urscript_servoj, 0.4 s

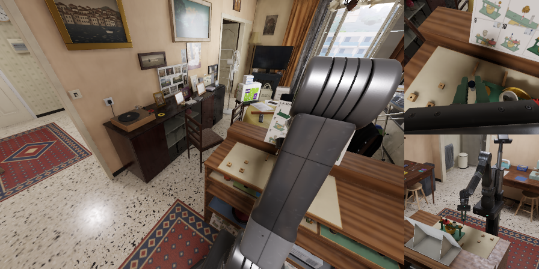R joints -1 26 91 41 28 124, 620 31 209, 62 32 -72, 45 -89 0, 13. Torso joints 513. Base. Camera -96 50 687, 68 47 -57, 57 -82 0
servoj([-0.0226, 0.4503, 1.5940, 0.7102, 0.4858, 2.1610])
rq_move(226)
set_torso([0.513])
set_base([0.000, 0.000, 0.0000])

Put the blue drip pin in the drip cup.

servoj([0.1078, 0.4420, 1.5422, 0.6417, 0.5318, 2.2346])
rq_move(235)
set_base([0.000, 0.000, 0.0003])
